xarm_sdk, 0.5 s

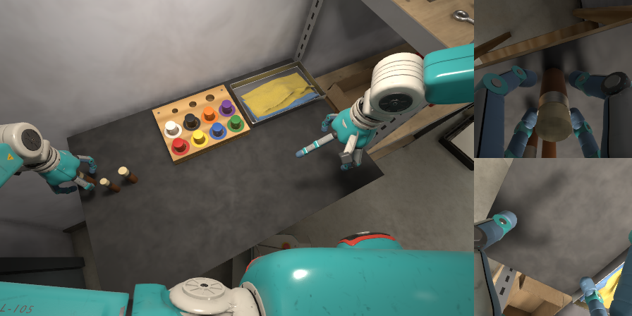R 370 1 171, 1 0 -100, 95 30 1, 92, tips 0 -53 123, 96 0 108, 0 52 123, -96 0 109. L 306 651 49, 1 -1 -100, 56 83 -1, 46, tips 0 30 123, 30 0 123, 0 -29 124, -30 0 123. Base. Camera 122 248 642, 41 -3 -91, 2 -100 4
right.set_servo_cartesian([369.5, 0.6, 171.3, 179.6, 0.0, 107.7])
right.set_gripper_position(620)
right.move_thumb(0.0, -53.0, 122.9)
right.move_index(96.4, 0.0, 108.4)
right.move_middle(0.0, 52.4, 123.4)
right.move_ring(-95.7, 0.0, 109.1)
left.set_servo_cartesian([306.0, 651.1, 49.1, -179.6, 0.6, 146.0])
left.set_gripper_position(307)
left.move_thumb(0.0, 29.5, 122.9)
left.move_index(29.9, 0.0, 123.3)
left.move_middle(0.0, -29.4, 123.5)
left.move_ring(-29.9, 0.0, 123.3)
base.move(0.0, 0.0, 0.0)

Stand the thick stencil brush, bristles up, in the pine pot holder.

right.set_gripper_position(623)
right.move_thumb(0.0, -53.0, 123.3)
right.move_index(96.1, 0.0, 108.6)
right.move_middle(0.0, 52.7, 123.4)
right.move_ring(-96.7, 0.0, 108.5)
left.set_servo_cartesian([305.9, 651.7, 44.6, -179.7, 0.7, 146.1])
left.set_gripper_position(240)
left.move_thumb(0.0, 24.5, 123.0)
left.move_index(24.9, 0.0, 123.3)
left.move_middle(0.0, -23.4, 123.5)
left.move_ring(-24.9, 0.0, 123.3)
base.move(0.3, 0.0, 0.0)
